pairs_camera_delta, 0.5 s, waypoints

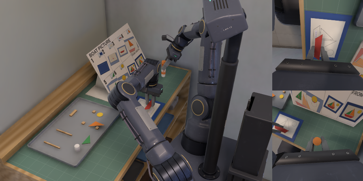R 150 -133 1727, -49 73 48, -2 -56 83, 23. L 72 63 1596, 0 79 62, -89 -28 36, 21. Base. Camera 1053, -1 -80 -60

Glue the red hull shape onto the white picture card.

R: position x=+0 y=+0 z=-1 rotation rx=+0.1 ry=+0.1 rz=+0.0 grip=-23 | L: position x=+11 y=+1 z=+2 rotation rx=-1.4 ry=+0.0 rz=-0.6 grip=-4 | base forward=+0 left=+0 turn_left=+0.0
